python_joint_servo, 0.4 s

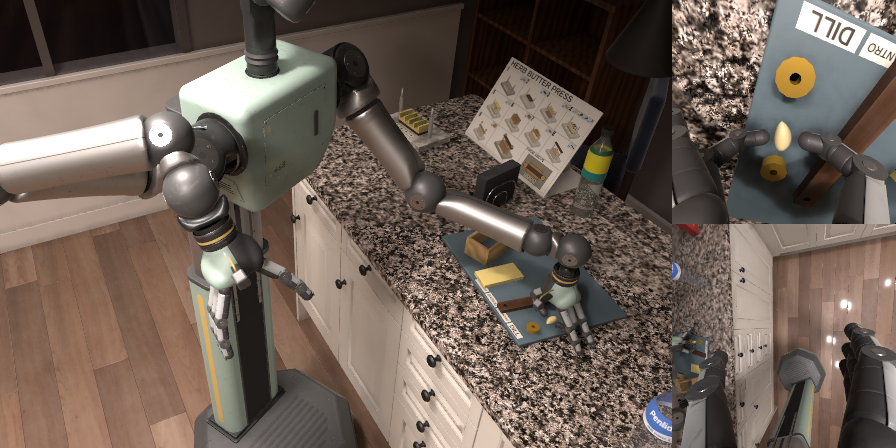R joints 41 114 -5 139 -75 26 -104, 380 -386 451, 43 8 -90, -38 -89 -26, 126, tips 0 -75 145, 23 74 147, 0 74 147, -23 74 147. L joints 38 4 5 52 2 -90 -29, 669 311 12, 1 1 -100, -94 35 0, 28, tips 0 24 128, 23 -103 129, 0 -22 130, -23 -101 131. Torso joints 923. Base. Camera 859 -869 1187, -45 63 -63, 81 59 1
right.servo_j([0.708, 1.991, -0.096, 2.428, -1.303, 0.457, -1.815])
right.gripper.move(0.126)
right.move_thumb(0.000, -0.075, 0.145)
right.move_index(0.023, 0.074, 0.147)
right.move_middle(0.000, 0.074, 0.147)
right.move_ring(-0.023, 0.074, 0.147)
left.servo_j([0.666, 0.077, 0.089, 0.906, 0.037, -1.565, -0.508])
left.gripper.move(0.028)
left.move_thumb(0.000, 0.024, 0.128)
left.move_index(0.023, -0.103, 0.129)
left.move_middle(0.000, -0.022, 0.130)
left.move_ring(-0.023, -0.101, 0.131)
torso.move(0.923)
base.move(0.000, 0.000, 0.000)

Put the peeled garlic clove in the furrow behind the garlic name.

right.servo_j([0.703, 1.991, -0.092, 2.427, -1.303, 0.456, -1.815])
left.servo_j([0.668, 0.077, 0.089, 0.896, 0.036, -1.559, -0.508])
left.gripper.move(0.020)
left.move_thumb(0.000, 0.018, 0.129)
left.move_middle(0.000, -0.017, 0.130)
left.move_ring(-0.023, -0.102, 0.129)
